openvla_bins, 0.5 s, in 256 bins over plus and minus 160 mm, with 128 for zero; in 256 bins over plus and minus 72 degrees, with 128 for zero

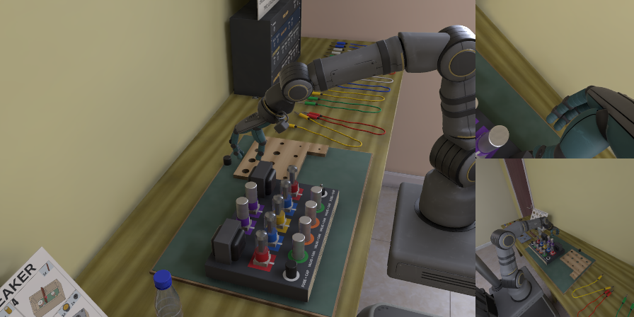R 26 -9 1080, 6 83 55, -94 -14 31, 31, tips 13 17 104, 18 61 106, 3 62 105. Base. Camera 781, -5 -83 -55

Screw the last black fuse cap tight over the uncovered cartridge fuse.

103 103 216 128 132 130 98 128 128 128 128 128 128 128 128 128 128 128 128
